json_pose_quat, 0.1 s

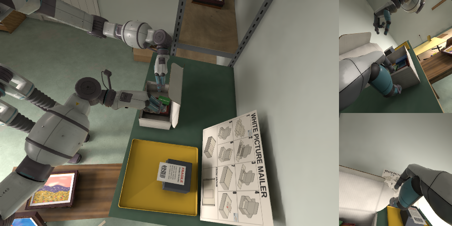R 744 -81 1082, 65 16 -74, 76 -20 62, 19, tips 21 31 153, 22 86 155, 9 54 93. L 725 182 903, 11 -34 -94, -20 91 -35, 20, tips 21 -30 153, 22 -86 154, 9 -53 92. Base. Camera 776 -448 1692, 3 51 -86, 98 14 12
{"right": {"position": [0.744, -0.081, 1.082], "rotation": [0.165, 0.706, 0.610, 0.320], "gripper": 0.019, "thumb": [0.021, 0.031, 0.153], "index": [0.022, 0.086, 0.155], "middle": [0.009, 0.054, 0.093]}, "left": {"position": [0.725, 0.182, 0.903], "rotation": [0.035, -0.107, 0.978, -0.176], "gripper": 0.020, "thumb": [0.021, -0.030, 0.153], "index": [0.022, -0.086, 0.154], "middle": [0.009, -0.053, 0.092]}, "base": [0.000, 0.000, 0.000]}

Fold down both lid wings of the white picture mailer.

{"right": {"position": [0.762, -0.115, 1.066], "rotation": [0.091, 0.714, 0.627, 0.298], "thumb": [0.021, 0.030, 0.153], "index": [0.022, 0.085, 0.155], "middle": [0.009, 0.055, 0.093]}, "left": {"position": [0.725, 0.181, 0.882], "rotation": [0.021, -0.109, 0.979, -0.174], "gripper": 0.019, "thumb": [0.022, -0.030, 0.153], "index": [0.022, -0.087, 0.154], "middle": [0.008, -0.053, 0.098]}}
